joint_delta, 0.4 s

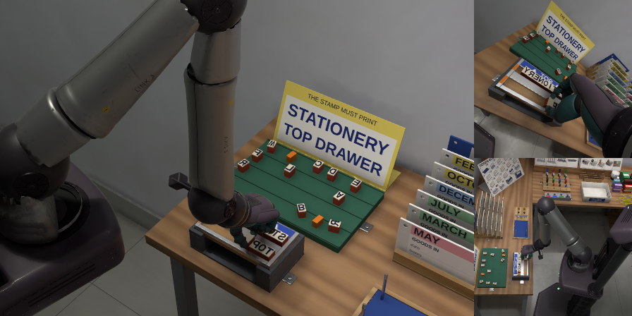R joints 22 53 -6 131 -42 -44 3, 399 -76 74, 1 2 -100, 97 23 2, 7, tips 15 32 124, 15 63 125, 6 45 63, -10 42 56, -22 41 51. Torso joints 818. Base. Camera -167 -778 1087, 46 59 -67, 77 -63 -3

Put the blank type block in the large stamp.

R502520498489504491493493t502516495i502485495m500500500r500500500l500500500 B500500500
